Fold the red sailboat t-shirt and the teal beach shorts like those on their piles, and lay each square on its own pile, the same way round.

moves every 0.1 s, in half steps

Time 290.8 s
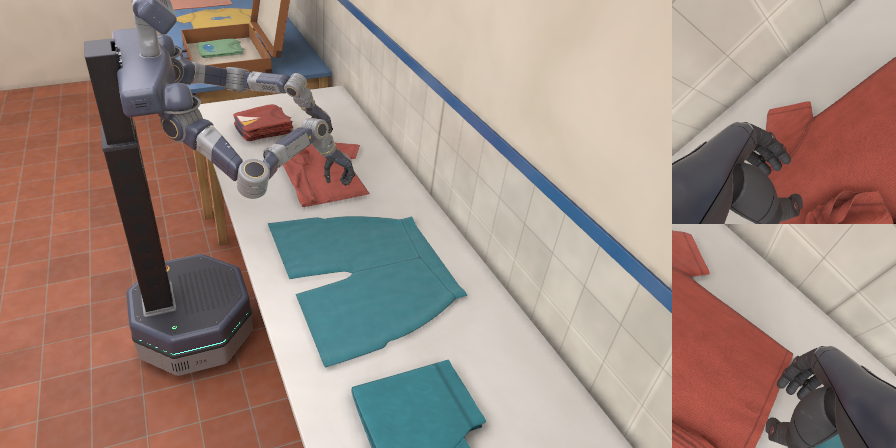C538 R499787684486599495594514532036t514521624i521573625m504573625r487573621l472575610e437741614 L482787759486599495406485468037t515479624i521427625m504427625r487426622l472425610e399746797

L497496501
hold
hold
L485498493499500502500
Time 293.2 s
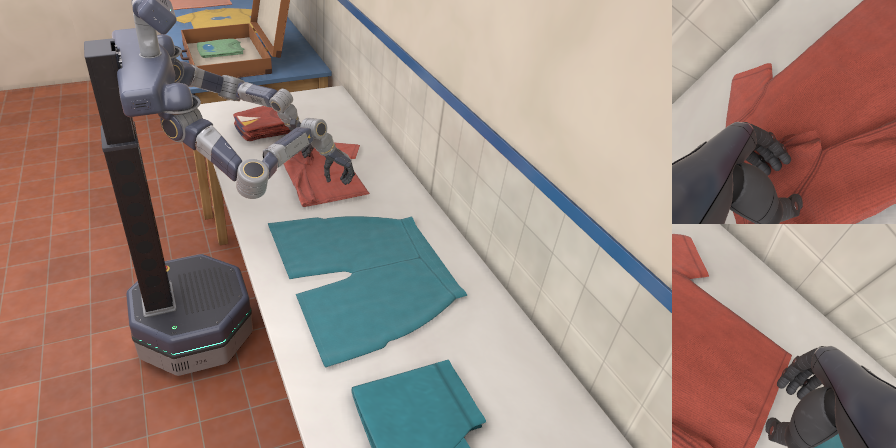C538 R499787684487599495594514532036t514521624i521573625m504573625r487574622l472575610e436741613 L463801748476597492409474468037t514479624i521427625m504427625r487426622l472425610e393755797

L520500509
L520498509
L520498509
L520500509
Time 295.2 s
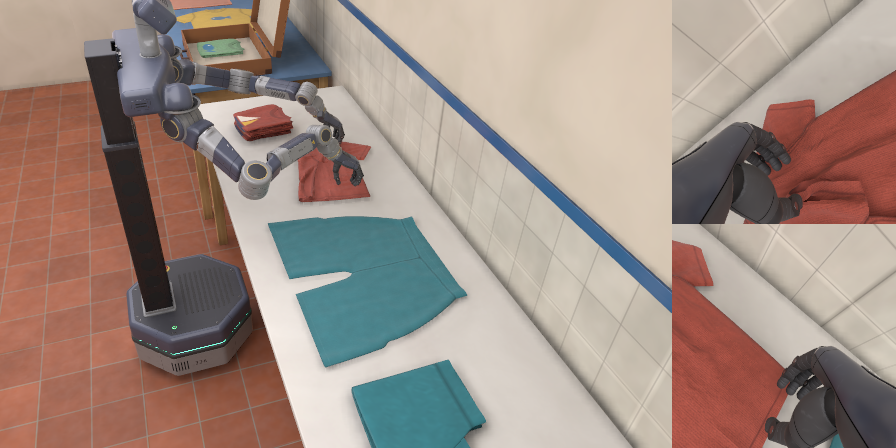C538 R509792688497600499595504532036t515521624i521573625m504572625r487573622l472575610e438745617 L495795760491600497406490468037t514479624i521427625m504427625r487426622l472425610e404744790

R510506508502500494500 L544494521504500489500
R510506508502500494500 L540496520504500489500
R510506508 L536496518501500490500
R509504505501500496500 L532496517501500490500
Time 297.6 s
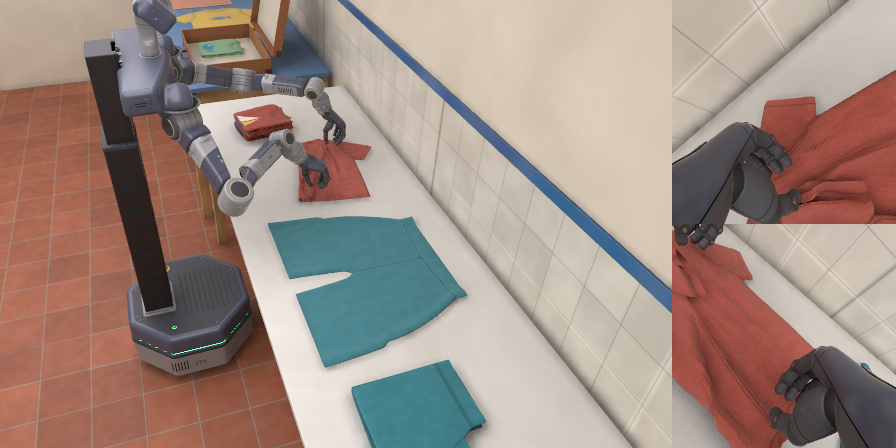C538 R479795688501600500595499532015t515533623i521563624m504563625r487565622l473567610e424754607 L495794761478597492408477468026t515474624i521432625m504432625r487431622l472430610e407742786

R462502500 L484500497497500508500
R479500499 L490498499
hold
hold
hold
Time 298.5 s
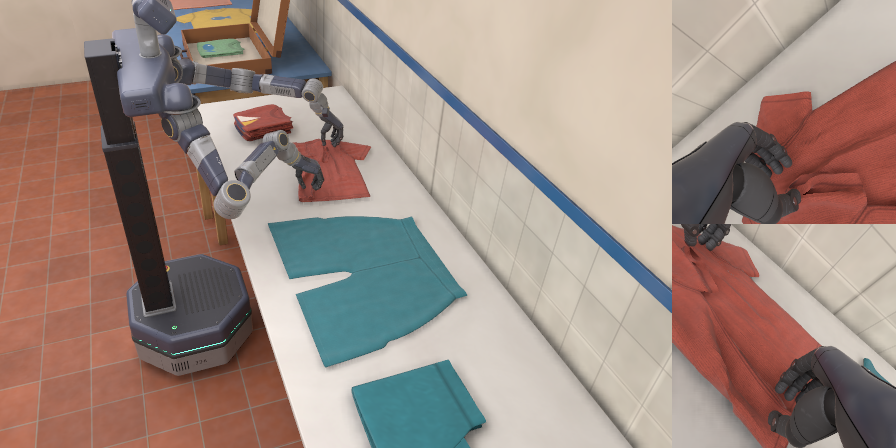C538 R475797688500600500595500532020t515529624i521565625m504564625r487565622l473567610e421755606 L493796760480598493408478468026t515474624i521432625m504432625r487431622l472430610e406743788

R496512499 L494512500503500491500
R494512500 L494514500503500491500
R494512500501500498500 L492514499503500491500
R494512500 L492510499503500491500
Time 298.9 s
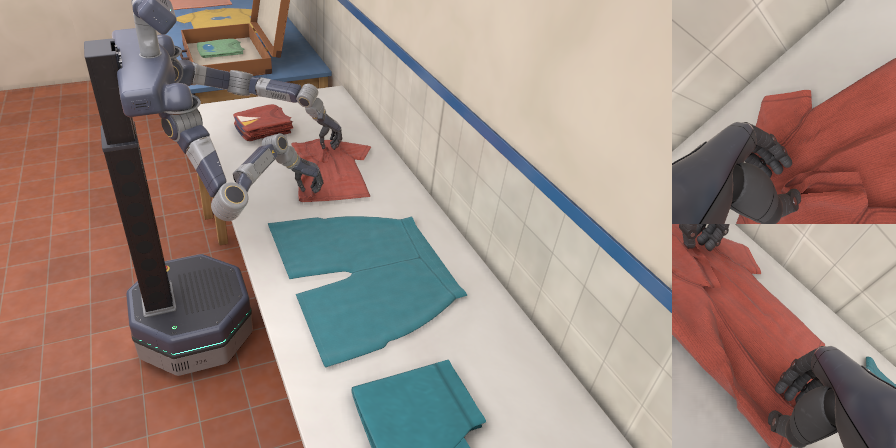C538 R475800688501600501595498532020t515529624i521565625m504564625r487565622l473567610e419757606 L492799760487599496406486468026t515474624i521432625m504432625r487431622l472430610e403747790

R494512500 L494510498503500491500
R496510499501500498500 L494508498503500492500t500499500i500502500m500502500r500502500l500502500
R496508499 Lt500497500m500501500
R496506501 L496500501t500499500m500501500
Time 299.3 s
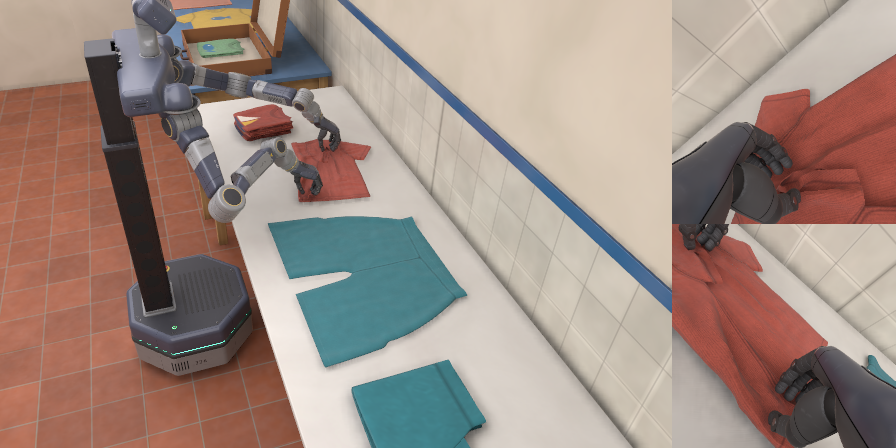C538 R474803688502600501595497532020t515529624i521565625m504564625r487565622l473567610e417759605 L491801760492600497406491468024t515473624i521433625m504434625r487433622l472431610e401749791

R496504499 Lt500497500i500502500m500501500r500506500l501506500
Lt500501500i500499500r500501500l501501500
Li500500501r500499500l500499500
Li500499500r500500499l500500499
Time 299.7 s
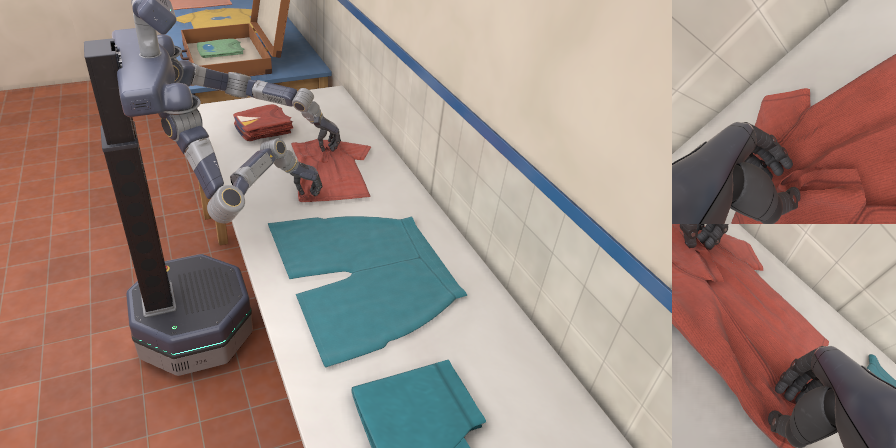C538 R474803687502600501595497532020t515529624i521565625m504564625r487565622l473567610e416759605 L491801760491600497406491468023t515472624i521434626m504434625r487435622l473433610e401749791

Lt500496499i500503499m500501499r500505500l500504500
Rm500501500 Lt500498501i500502500m500502500r500501500l500501500
L496498501t500497500i500503500m500501500r500504500l500504500
Lt501493498i500505499m500502499r500503500
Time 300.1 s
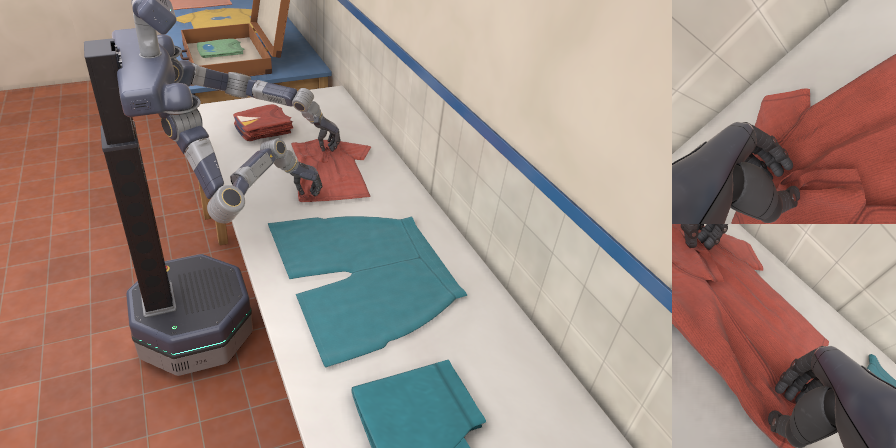C538 R474803687502600501595497532021t515529624i521565625m504565625r487565622l473567610e416759605 L491801760491600497406491468019t515470624i521436625m504436625r487438621l472436609e401749792

Rt500499501 Lt500501500i501500500m499500500r500498500l500498500
Li500499500m500499500r500499500l500499500
Lt500499500i500501500m500500501r500502500l500502500
Rt501499500 Lt501491498i499505499m500502500
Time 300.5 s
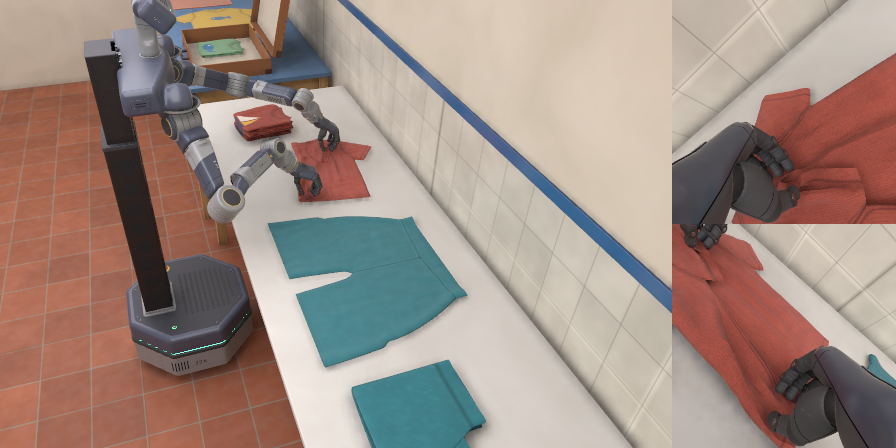C538 R474803687502600501595497532021t515529625i521565625m504565625r487565622l473567610e416759605 L491801760491600497406491468018t515470624i521437625m504436625r487438621l472436609e401749792

L496498499t501487496i500507498m500503499
Rm501500500 Lt499501501i500499501m500501500
Lt499501501i500500501m500501500r500502500l500502500
Lt500497499i500502499m500502499
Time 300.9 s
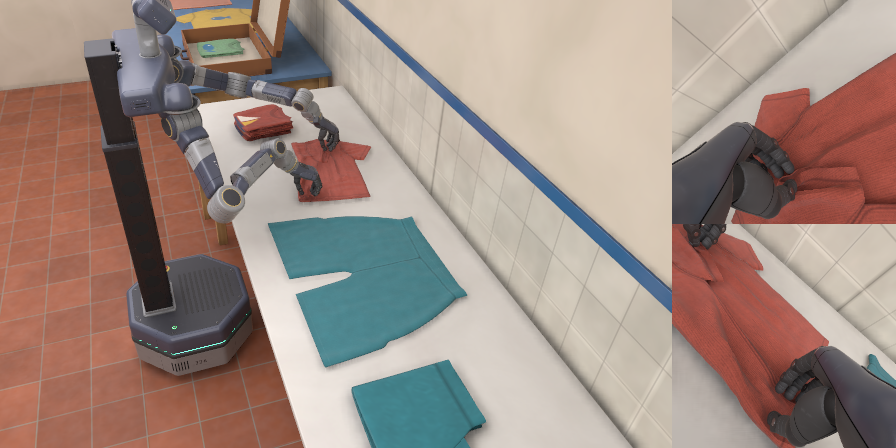C538 R474803687502600501595497532021t515528625i521565625m505565625r487565622l473567610e416759605 L491801760491600497406491468009t515463623i521440625m504438625r487442622l472440609e401749792

Lt501490497i500506498m500504499r500503500l500502500
Ll500502500
Rt499500500m499500500 L496500501
Li499504499m500502500r500501500
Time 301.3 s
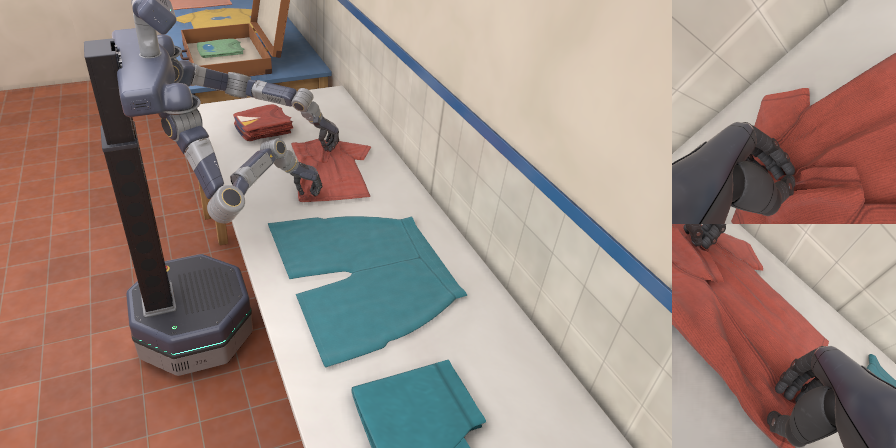C538 R474803687502600501595497532021t515528625i521565625m505565625r487565622l473567610e416759605 L491801760491600497406491468000t516457621i521443624m504442624r487444622l472442609e401749792

Rm499499500 L496498501t500496499l500501500
L496498501i500505499r500501500
Lt501495499m500502500r500501500l500502500
L496500499t501494498i500505498r500502500
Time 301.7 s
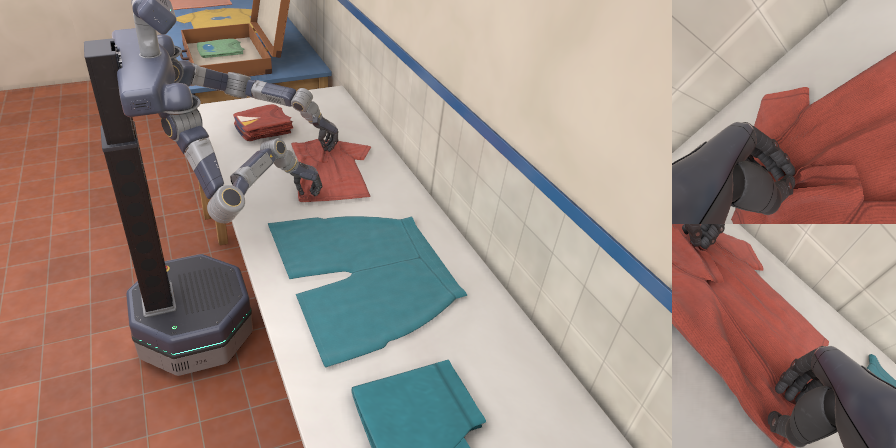C538 R474803687502600501595497532021t515529625i521565625m504564625r487565622l473567610e416759605 L490801760491600497406491468000t516457622i521444625m504443624r487445622l472444609e400750792

Li499505498
Rt500501499 Lt501495498i499505499m500502499r500502500l500501500
L497498501i500504499
Rm501500500
Lt501495498i500505498l501501500
Rt500499500i500501500r500498500l500498500
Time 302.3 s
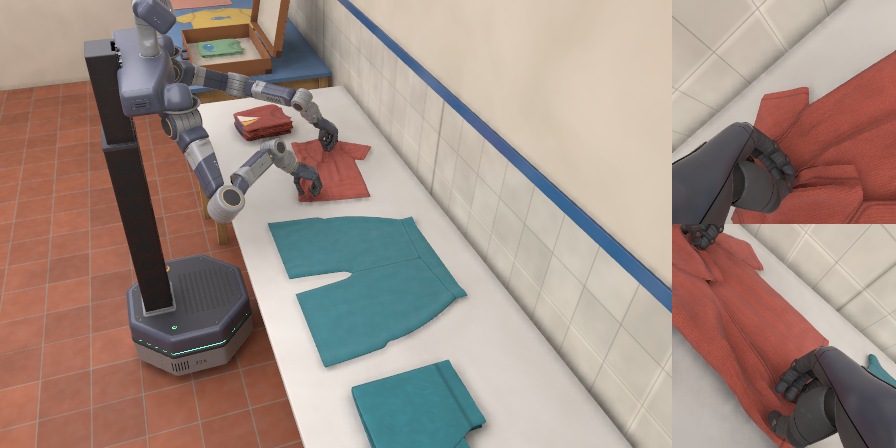C538 R474803687502600501595497532020t515529624i521565625m504564625r487565622l473567610e416759605 L490801760491600497406491468000t516455621i521446624m504444624r487448622l472445609e400750792

Rt500504500i500499500m500498500r500495500l500495500
Rt501508498i500496499m500497499
Rt501511497i500494499m500497499
Rt501507498i500496499r500498500l500498500
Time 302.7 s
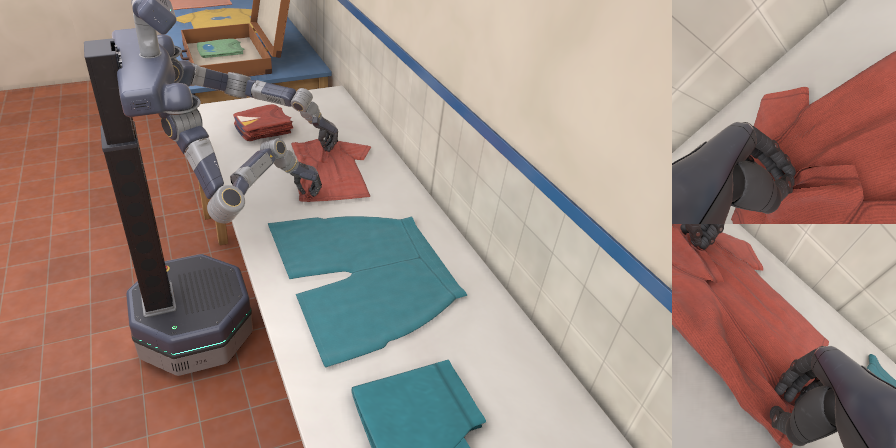C538 R474803687502600501595497532011t516536622i521562624m504562625r487560622l473562610e416759605 L490801760491600497406491468000t516455621i521446624m504444624r487448622l473446609e400750792

Rt500501500i500499500
Rt499497501i500502500r500498500l500498500
Rt499495502i500502501 L496496501
Rt500495502i500502501m500500501 L492490499
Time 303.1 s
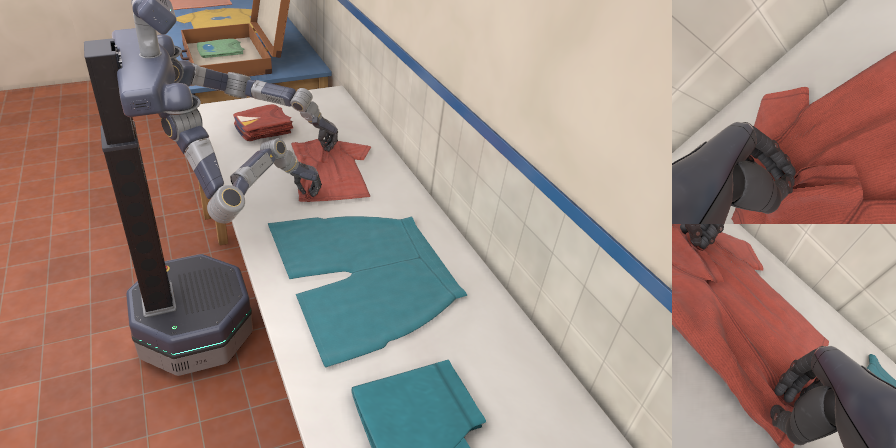C538 R474803687502600501595497532012t515535623i521562625m504561624r487558622l472560610e416759605 L490800760491600497406491468000t516455621i521446624m504444624r487448622l473446609e400750792

Rt500496501 L490484499
Rr500499500l500499500 L488478498
Rt500499500m500499500 L486476497
Rr500499500 L487474496
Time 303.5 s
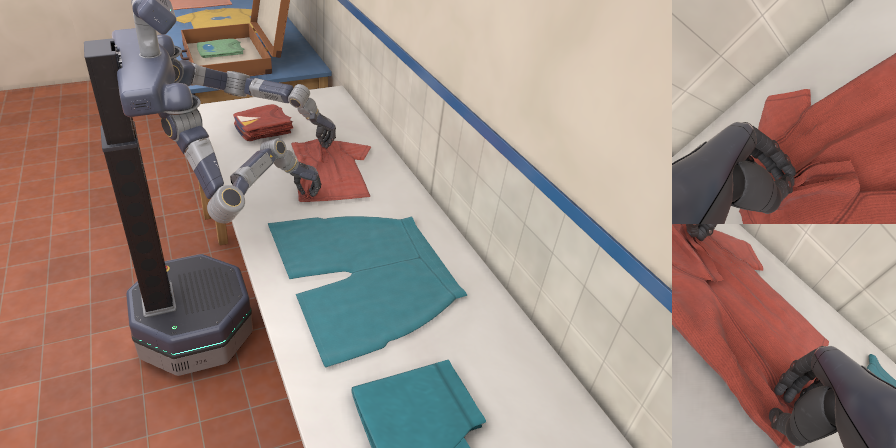C538 R474803687502600501595497532014t515532624i521562625m504561625r487557622l472559610e416759605 L487796759491600497406491468000t516455621i521446624m504444624r487448622l473446609e399749794

L486472497e499488510
L486474497e499488510
L486476497e497492508
L486478497e498494506
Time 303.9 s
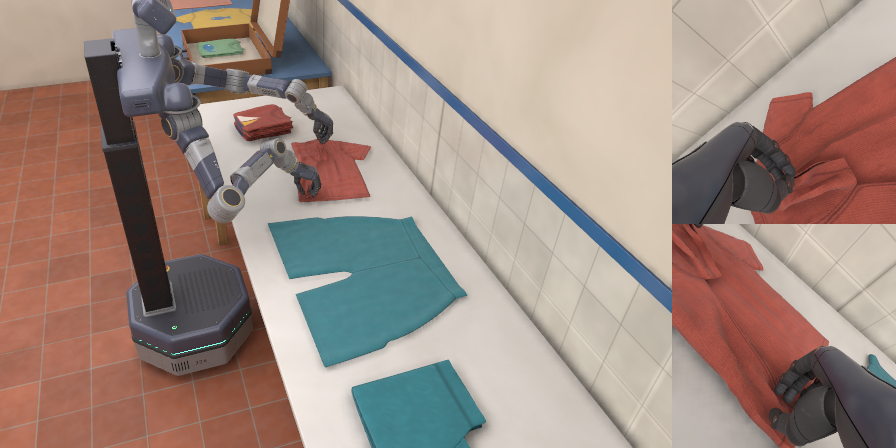C538 R474803687502600501595497532014t515532624i521562625m504561625r487557622l472559610e416759605 L485791759492600497406491468000t516455621i521446624m504444624r487448622l473446609e399747796

L490482499
hold
Rt500499501
hold
hold
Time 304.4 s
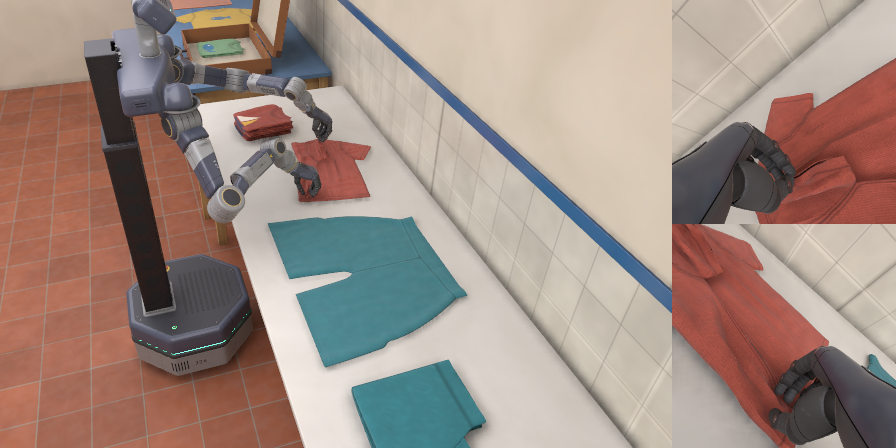C538 R474803687502600501595497532015t515532624i521562625m504561625r487557622l472559610e416759605 L484789758491600497406491468000t516455621i521446624m504444624r487448622l473446609e399746796

Rr500499500l500499500
hold
R497500501 L494492500
Rt500501500 L490480499501500498500
R497502501 L487470496
L483466494501500498500
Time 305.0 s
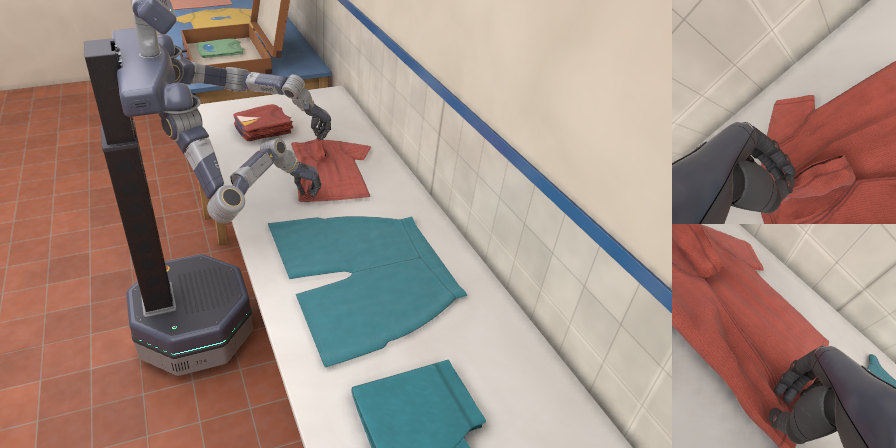C538 R474803687502600501595497532014t515532624i521562625m504561625r487556622l472558610e416759606 L483786758492600498406492467000t516455621i521446624m504444624r487448622l473446609e399746797

R498502499i500499500m500499500 L479466493501500498500
L477466494501500498500
Rl500499500 L475466494501500498500
Rr500499500 L473466491501500498500e496488511
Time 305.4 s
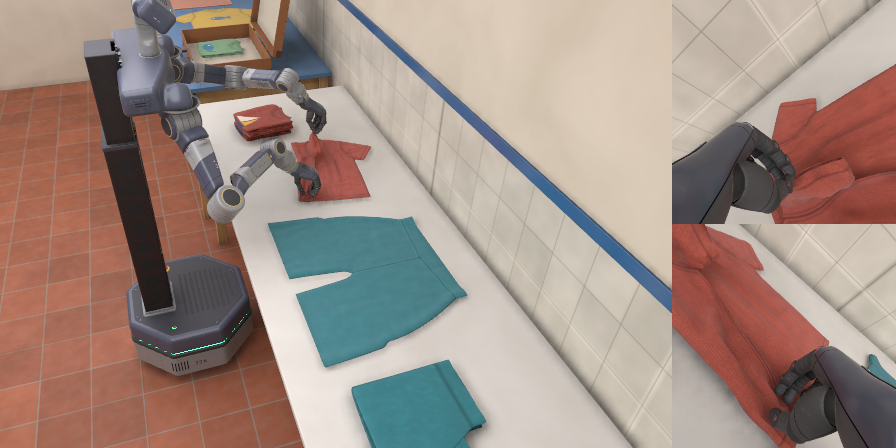C538 R474803687502600501595497532013t515532624i521562625m504560625r487556622l472558610e416759605 L478778756494600498406494467000t516455621i521446624m504444624r487448622l473446609e398744799

L470468490501500496500e496488513
L466470489502500494500
L461470489502500494500
L458470488503500492500
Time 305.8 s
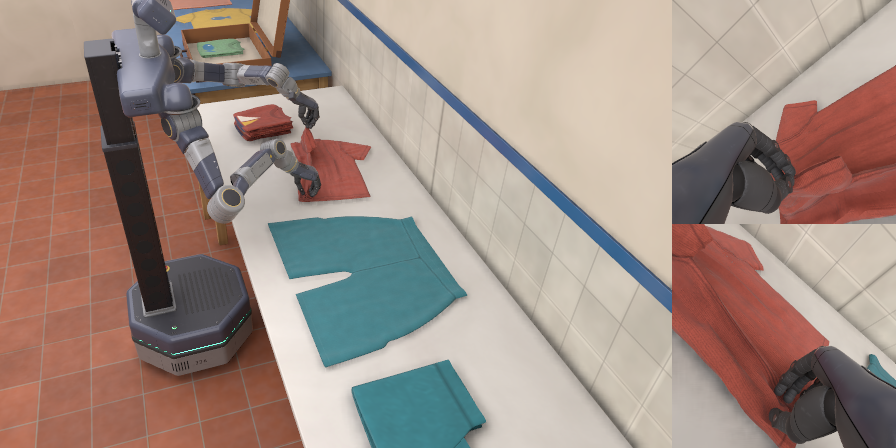C538 R474803687502600501595497532013t515532624i521562625m504560625r487555622l472557610e416759605 L471772754498600499406498467000t516455621i521446624m504444624r487448622l473446609e396743802

L453472484503500492500
L449478483503500492500
L449486483503500491500e488502511
L449496483503500491500
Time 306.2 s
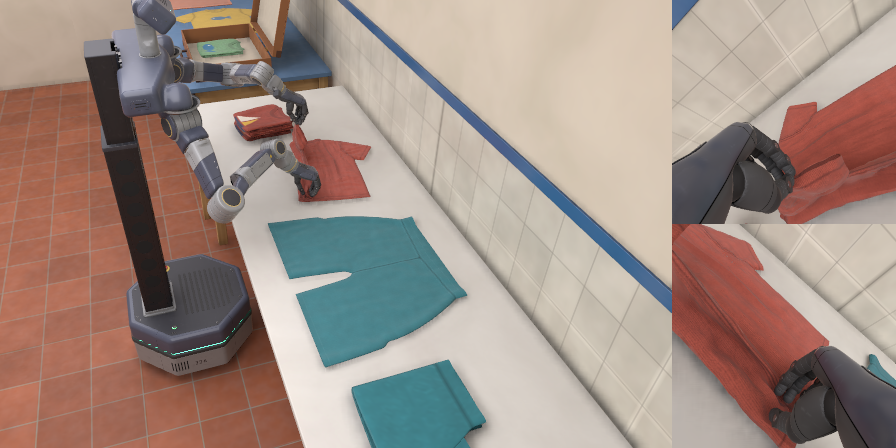C538 R474803687502600501595497532013t515532624i521562625m504560625r487555622l472557610e416759605 L461767750505600502406505467000t516455621i521446624m504444624r487448622l473446609e394744804

L448504485503500492500
L446510484503500492500
L448514485503500491500
L448518485505502491500e486514504
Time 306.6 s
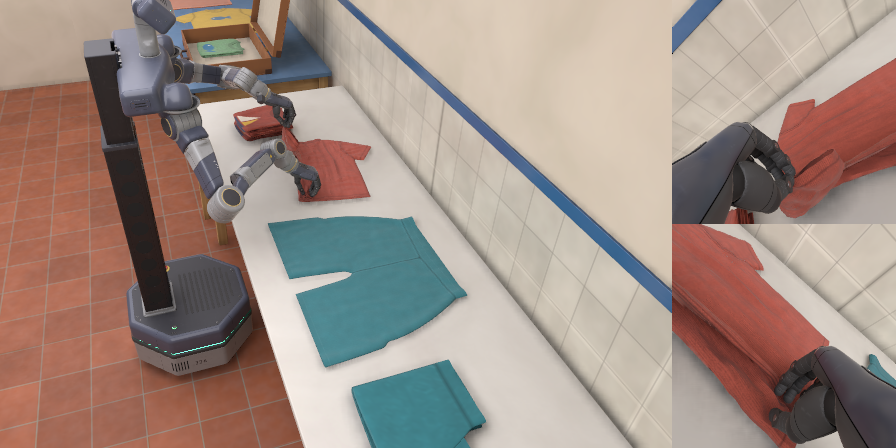C538 R474803687502600501595497532013t515532624i521562625m504560625r487555622l472557610e416759605 L451768747511599503406512467000t516455621i521446624m504444624r487448622l473446609e390748805

L448518485505502491500e489512503
L448518485503500491500e489514501
L450516485503500492500
L452516486503500492500
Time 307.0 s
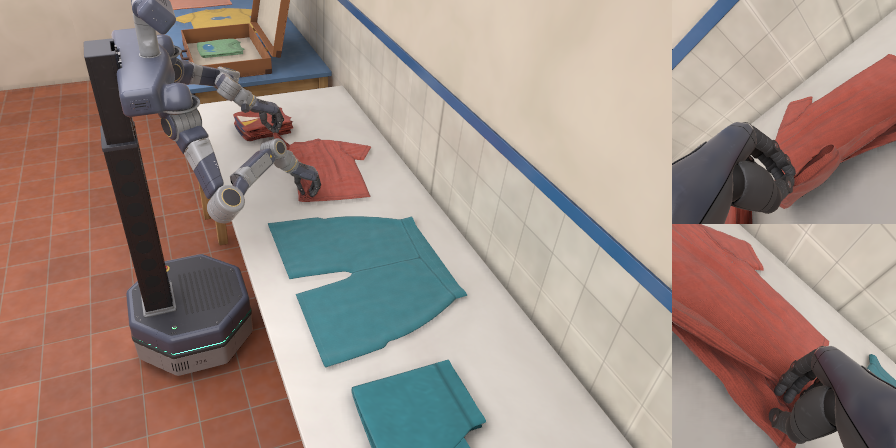C538 R474803687502600501595497532013t515532624i521562625m504560625r487555622l472557610e416759605 L439773744520598506407521469000t516455621i521446624m504444624r487448622l473446609e388751805

L454516487503500492500
L456516485502500494500
L460516487502500494500e503508491
L461516489504500495500e505506491
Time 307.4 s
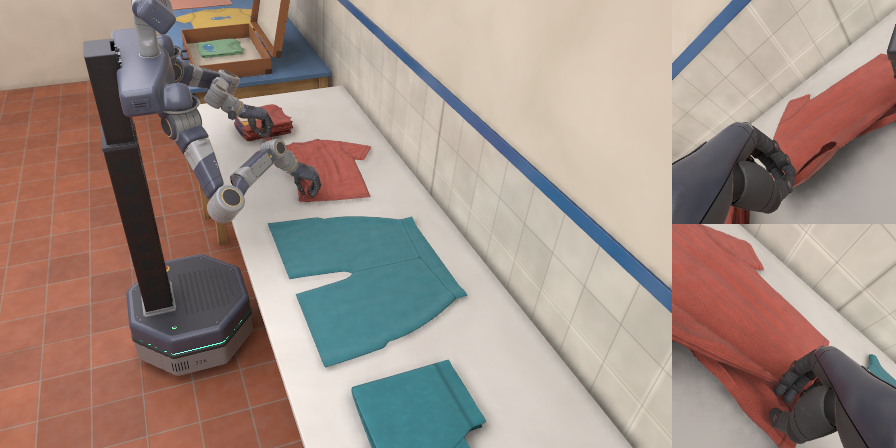C538 R474803687502600501595497532013t515532624i521562625m504560625r487555622l472557610e417759606 L431776741524597508408525469000t516455621i521446624m504444624r487448622l473446609e387754804

L463514490503500497500e503508491
L466514489501500496500e504510489
L468514489501500496500e504508489
L471512492501500496500e504508489
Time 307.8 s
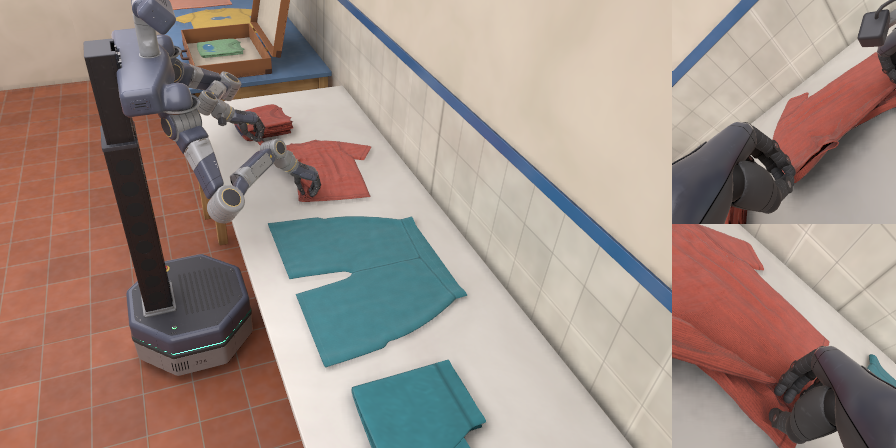C538 R474803687502600501595497532013t515532624i521561625m504560625r487555622l472557610e416759606 L423779739528595510410530469000t516455621i521446624m504444624r487448622l473446609e388756801

L480508496
hold
hold
hold
hold
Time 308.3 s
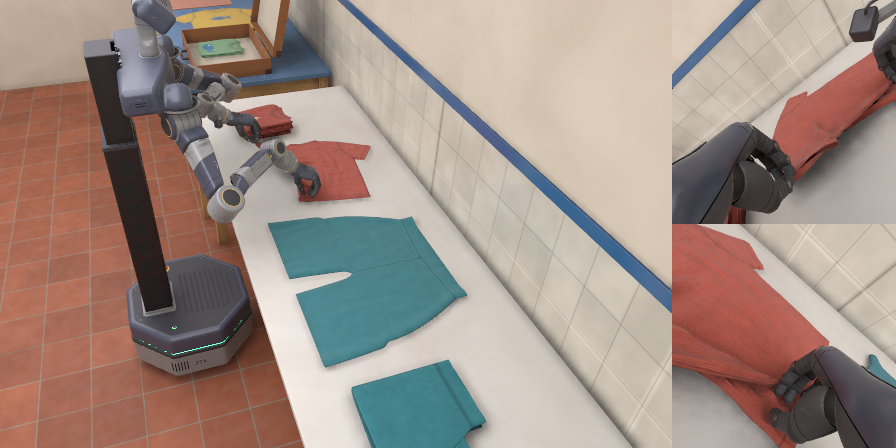C538 R474803687502600501595497532013t515532624i521561625m504560625r487555622l472557610e417759606 L421781738529595510410530469000t516455621i521446624m504444624r487448622l473446609e388757800

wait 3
L492504499
L486508497499500504500e487518496
L482510496498500506500e475530494
L480514497497500508500e472532495
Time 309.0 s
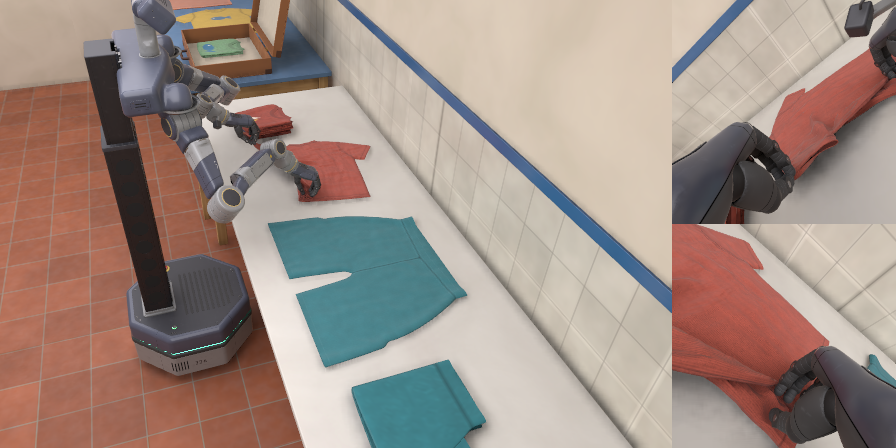C538 R474803687502600501595497532013t515532624i521561625m504560625r487555622l472557610e417759606 L419782738527596509409529469000t516455621i521446624m504444624r487448622l473446609e386760800

L478516497497500508500e475524498
L478518497497500508500e482516498
L478518497497500508500
L477520499497500509500
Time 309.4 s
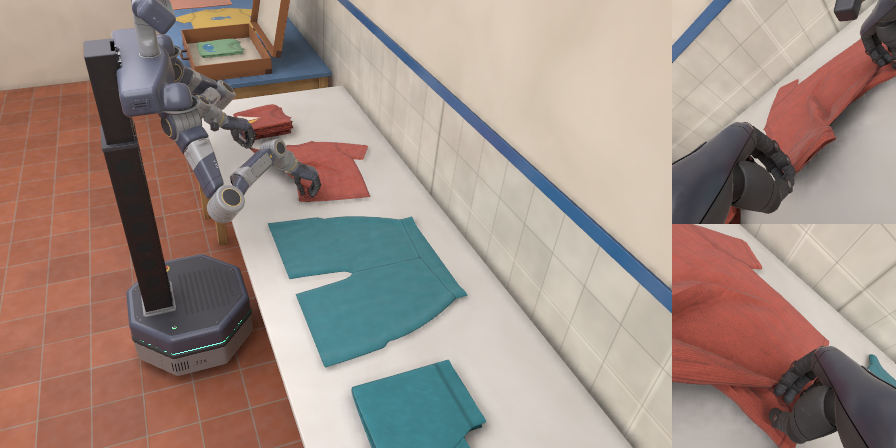C538 R474803687502600501595497532013t515532624i521561625m504560625r487555622l472557610e416759606 L414786737521598507408522469000t516455621i521447624m504444624r487448622l473446609e381764799

L479520499497500509500
L480520497497500509500
L480518497497500509500
L482516498497500508500
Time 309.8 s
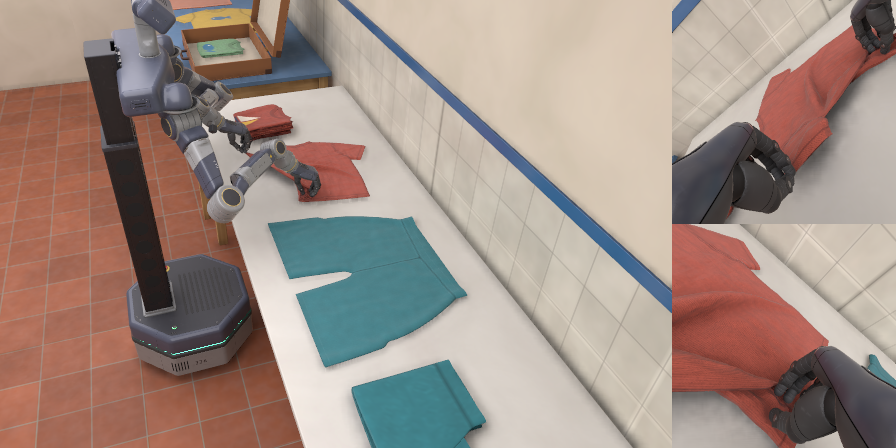C538 R474803687502600501595497532013t515532624i521561625m504560625r487555622l472557610e416759606 L410791736514599505406515468000t516455621i521446624m504444624r487448622l473446609e378766800

L485514499498500506500
L487514500498500506500
hold
hold
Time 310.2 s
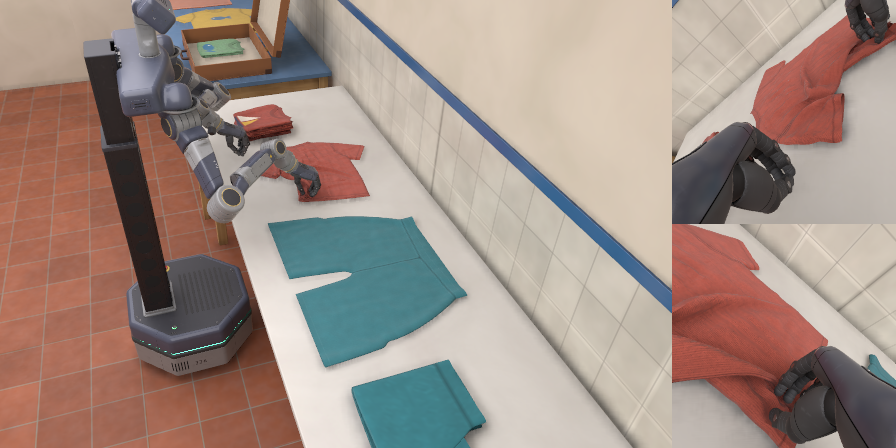C538 R474803687502600501595497532013t515532624i521561625m504560625r487555622l472557610e416759606 L407794736510599503406511468000t515455621i521446624m504445623r487448622l473446609e376766801

Lt500504503i500502501m500502502r500505500l500505500
L498500499r500501500l500501500
Lt500512502i500493500m500493501r501492499l500492500
R501502498 L503500497t500518501i500484500m500488500r500480500l499479500
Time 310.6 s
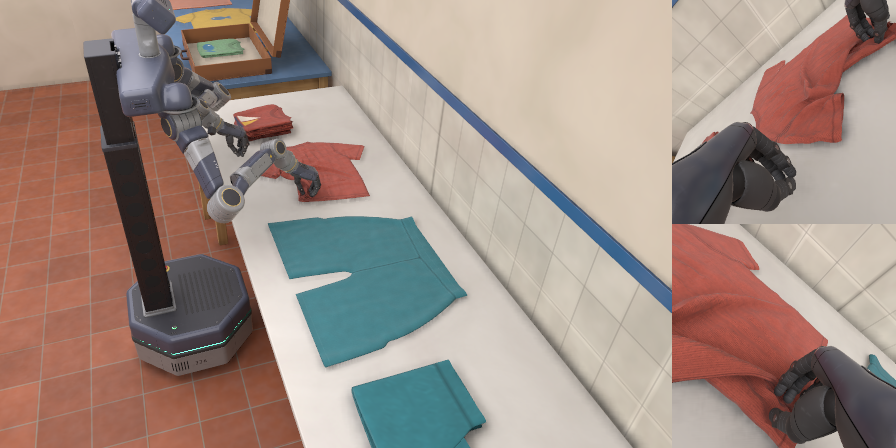C538 R474803687502600501595497532013t515532624i521561625m504560625r487555622l472557610e416759606 L407794736510599503406511468000t515460624i521446625m504445625r488448621l473446609e376766801

R503502497 L506498494m500488499l500483500
R504502493500498500500 L509498492499500502500m500490500l500490500
R505502491 L511498493r500496500l501496500
R508502490 L513498492499500502500l500498500
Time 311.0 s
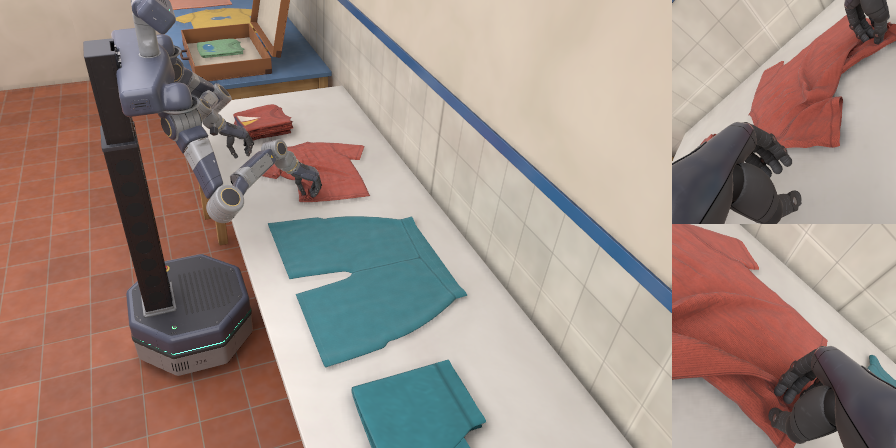C538 R474803687502600501594497533013t516533624i521561625m504560625r487555622l472557610e416758605 L409793734509600503406510468030t515476624i521430626m504431625r487431622l472429610e377768799

R508502490498498499500 L514500490
R508502490 L514500490499500502500
R508502488501498498500 L515498488499500502500
R508502488501498498500 L515498488499500502500
